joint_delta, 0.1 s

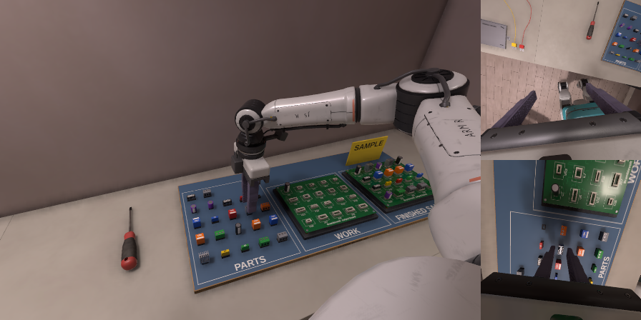R joints 105 64 -118 95 -84 75 -38, 464 -393 57, 0 0 -100, -91 41 0, 30. L joints 150 30 -110 97 141 -98 61, 349 130 397, 0 0 -100, 0 -100 0, 128. Torso joints 355. Base. Head -42 34. Camera 135 -59 522, 61 -56 -57, -68 -74 0

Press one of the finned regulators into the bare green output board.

R480497496494492480499500 L500501500501500500500500 B500500500 E500500
